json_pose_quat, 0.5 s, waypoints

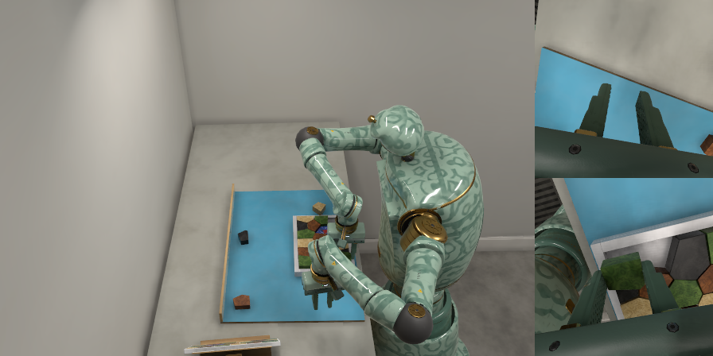R 297 107 77, 0 -1 -100, 100 -1 0, 40. L 380 323 104, 0 0 -100, 99 16 0, 29. Base. Camera 469 1355 1379, 4 -78 -62, -100 -2 -4
{"right": {"position": [0.297, 0.107, 0.077], "rotation": [0.000, 0.711, 0.703, -0.004], "gripper": 0.040}, "left": {"position": [0.380, 0.323, 0.104], "rotation": [0.000, -0.647, -0.762, 0.001], "gripper": 0.029}, "base": [0.000, 0.000, 0.000]}

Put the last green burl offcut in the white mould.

{"right": {"position": [0.298, 0.108, 0.073], "rotation": [0.003, 0.716, 0.698, -0.001], "gripper": 0.036}}
